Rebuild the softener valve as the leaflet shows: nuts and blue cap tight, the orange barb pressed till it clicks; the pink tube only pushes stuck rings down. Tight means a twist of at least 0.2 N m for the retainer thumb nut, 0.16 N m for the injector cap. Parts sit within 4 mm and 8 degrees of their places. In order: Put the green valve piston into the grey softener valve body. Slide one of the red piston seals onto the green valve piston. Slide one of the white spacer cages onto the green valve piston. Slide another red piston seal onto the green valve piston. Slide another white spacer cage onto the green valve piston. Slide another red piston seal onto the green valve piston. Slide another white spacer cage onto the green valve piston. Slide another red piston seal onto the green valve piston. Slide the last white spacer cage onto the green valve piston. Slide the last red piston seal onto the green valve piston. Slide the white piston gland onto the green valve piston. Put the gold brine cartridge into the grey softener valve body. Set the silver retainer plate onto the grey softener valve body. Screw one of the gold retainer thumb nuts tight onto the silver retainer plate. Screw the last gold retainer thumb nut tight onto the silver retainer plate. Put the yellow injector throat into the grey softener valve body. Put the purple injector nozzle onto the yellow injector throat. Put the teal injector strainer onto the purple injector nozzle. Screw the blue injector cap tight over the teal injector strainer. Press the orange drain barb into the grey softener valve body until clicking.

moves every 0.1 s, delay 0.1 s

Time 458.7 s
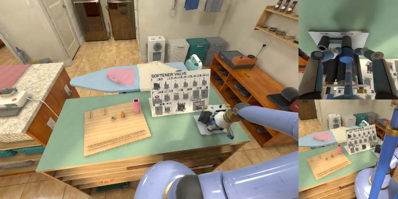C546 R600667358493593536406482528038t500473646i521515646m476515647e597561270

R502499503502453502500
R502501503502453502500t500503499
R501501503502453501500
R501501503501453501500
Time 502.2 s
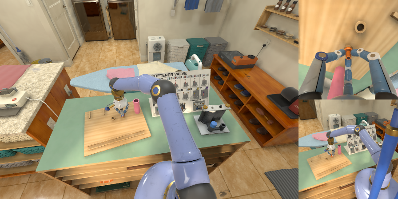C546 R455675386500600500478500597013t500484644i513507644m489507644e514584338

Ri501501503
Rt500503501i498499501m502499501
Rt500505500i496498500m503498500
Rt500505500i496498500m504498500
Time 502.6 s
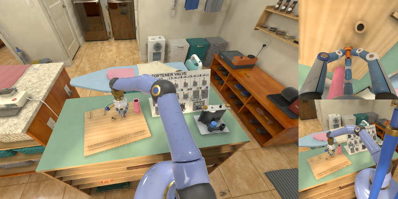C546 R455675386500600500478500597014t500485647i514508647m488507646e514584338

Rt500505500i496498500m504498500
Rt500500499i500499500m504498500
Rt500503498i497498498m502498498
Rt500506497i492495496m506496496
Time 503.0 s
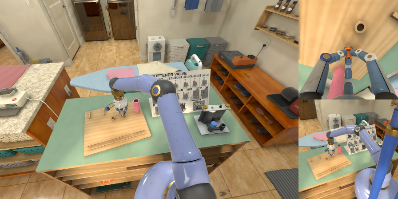C546 R455675386500600500478500597009t500487647i512507647m491506647e514584338

Rt500510496i488493493m509494494
Rt500509496m510495494
R500499500
R500494500
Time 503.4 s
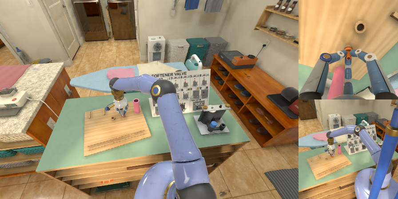C546 R455675386500600500478500597007t500489646i511507646m491505646e514584338

R501487500
R503477500
R506469499
R513466498
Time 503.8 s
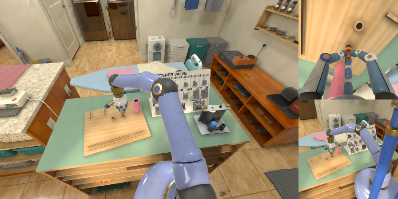C546 R456668386499600500478500597007t500489646i511507646m491505646e515581336

R521466496
R531469495
R539472494e533474487
R548475493e537474484
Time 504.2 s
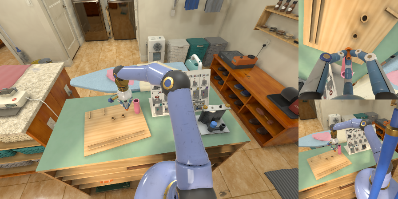C546 R469653384499600501478499597007t500489646i511507646m491505646e527567331

R554479491e539474480
R559483490
R563486490
R564489490
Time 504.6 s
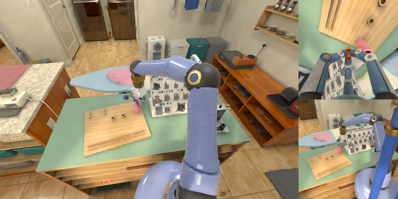C546 R490646381499600501478499597007t500489646i511507646m491505646e539559323

R563491489
R564493490499500500500e531487473
R565495490e530490474
R564496490e526492475
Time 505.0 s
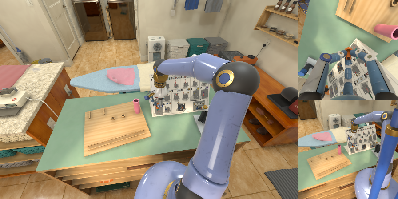C546 R521642376499600501478499597007t500489646i511507646m491505646e556549308

R563496490
R564496489
R565496489i490492494
R563496490
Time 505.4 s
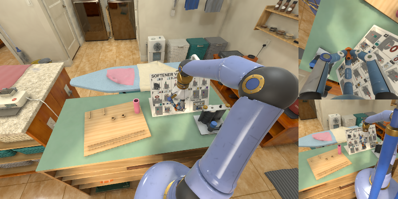C546 R548640371499600501477499597007t500489646i511507646m491505646e565546298

R563497490e522502484
R563498490
R564500490500499500500
R563503490
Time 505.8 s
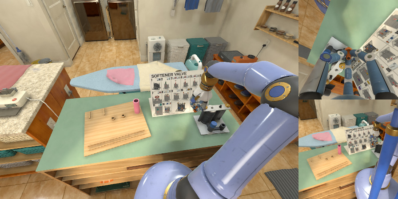C546 R573640367499600500477499597007t500489646i511507646m491505646e572547292

R561506490
R560510491e524515495
R555513492e525517497
R547517493e522517499
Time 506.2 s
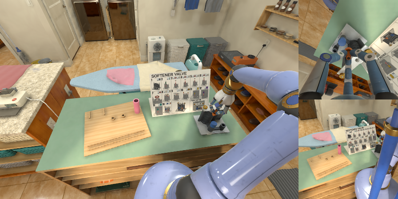C546 R602644363498600500476499597007t500489646i511507646m491505646e584554288

R539521494e519517501
R530526496
R522529497
R512530498
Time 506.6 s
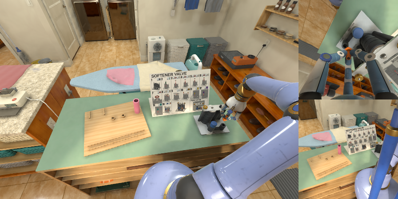C546 R616654360498600500477500597007t500489646i511507646m491505646e592562289

R506529499
R502518500
hold
Ri490492493m509496495
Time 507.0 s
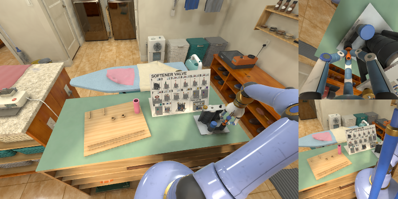C546 R618663360499600500477500597007t500489646i511507646m491505646e594565291

hold
R500501500
R502505500
R503509501499500500500
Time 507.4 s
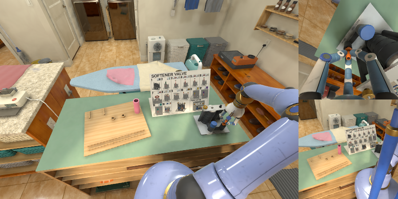C546 R618663360499600500477500597007t500489646i511506646m491505646e594565291

R502510501
R500509500
hold
R500501500
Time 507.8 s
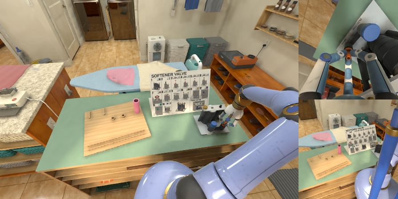C546 R618667360499600499477501597007t500489646i511506646m491505646e595567292

hold
hold
R500502500t500510495i488491492m511495494
R500505500t500514492i483488488m516492490
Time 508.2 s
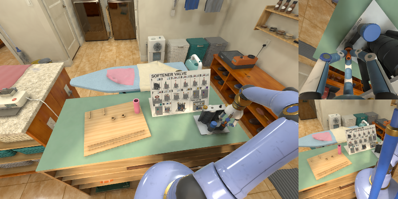C546 R618667360499600499477501597007t500489646i511506646m491505646e596567293

R500507500i482487488
R500509500500500501500
R500511500
R500513500i482489489m516490489
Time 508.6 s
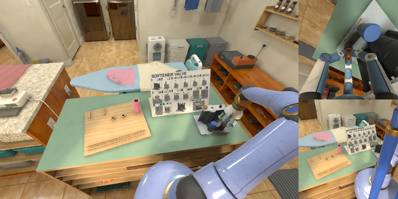C546 R619668361499600500477500597006t500489646i511506646m492505645e596568293

hold
R500513500
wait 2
R500508500
R500504500e503502498
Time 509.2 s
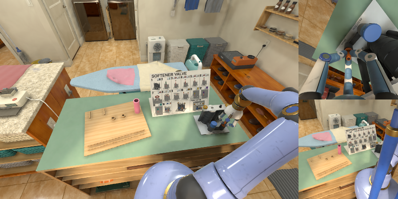C545 R619668361499600499476500597006t500489645i510506645m492505645e596568294

R500499500e502501497
R500495500500500500500
hold
R500496500
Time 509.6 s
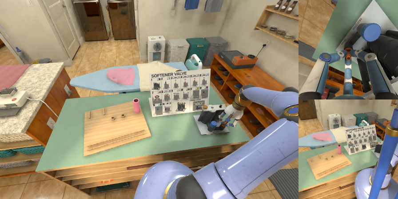C546 R618667360498600499476501597006t500489646i511506646m491505645e596568292

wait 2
R500496499t500508496i490494494m509495495
Rt500501500i499500500m501500500
Rt500499500i501500500m499500500
Rt500498500i501500500m499501500
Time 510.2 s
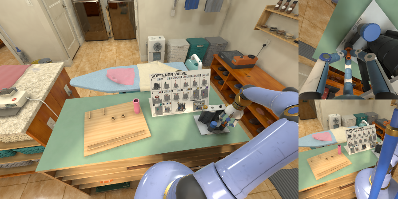C546 R618667360498600499476500597009t500488647i512507647m490505646e596568292

Rt500498499i501500499m498501499
Rt500497499i502501499m498501499
Rt500492500i508504499m492505500
Rt500490501i509505500m490506501
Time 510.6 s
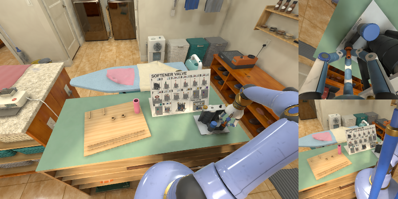C546 R618666360499600499476500597012t500486646i513508647m489506645e596567292

Rt500491501
hold
Ri501501500
hold
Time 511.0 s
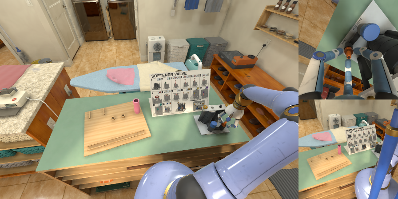C546 R618666360498600499476500597033t500475647i522513647m479512646e596567292

R500495500
R500486500
R500476500
R500466500
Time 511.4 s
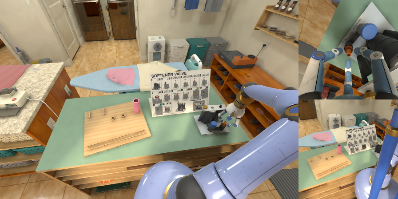C546 R618662360498600499477500597034t500475647i522513646m479512647e595566291

R499457498
R497448495500500499500e486479487
R492447488
R488455480
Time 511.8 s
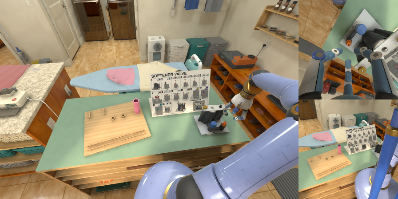C546 R617640358500600500476500597034t500475647i522513646m479512647e588556285

R485466476500500500500
R484476475
R488486481
R494495491
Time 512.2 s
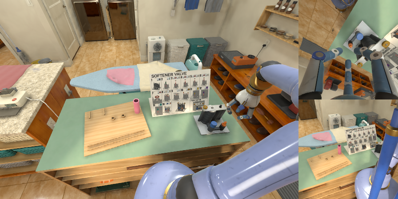C546 R611629349501600501476499597034t500475647i521513646m479512647e580548278

hold
hold
hold
hold
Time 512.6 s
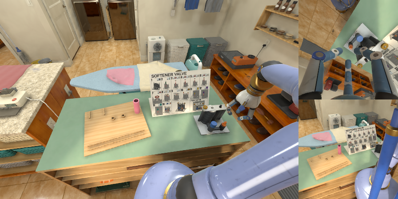C546 R610629348500600500476500597034t500475647i521513646m479512647e578546276

hold
hold
hold
hold
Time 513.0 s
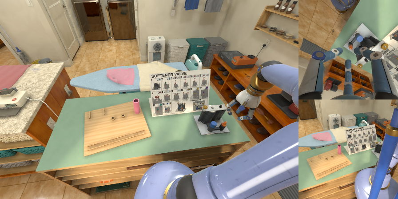C546 R610629348500600500476500597034t500475647i521513646m479512647e578546276

hold
hold
hold
hold
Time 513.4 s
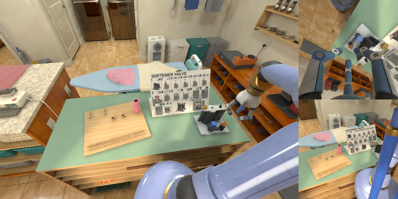C546 R610629348500600500476500597034t500475647i521513646m479512647e578546276

done
